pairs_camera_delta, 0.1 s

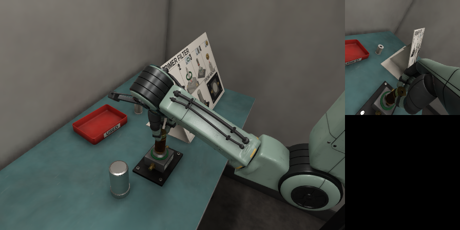R -34 49 713, -8 78 63, 35 -57 75, 21, tips 19 35 148, 32 75 149, 8 76 149, -13 49 73. Camera 636, 9 -77 -63

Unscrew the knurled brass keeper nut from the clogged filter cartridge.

position x=+0 y=+0 z=+0 rotation rx=+0.0 ry=-0.4 rz=-0.3 grip=-15 thumb thumb_x=+6 thumb_y=+41 thumb_z=-18 index index_x=-4 index_y=-20 index_z=-8 middle middle_x=-1 middle_y=-20 middle_z=-9 ring ring_x=+0 ring_y=+1 ring_z=-3
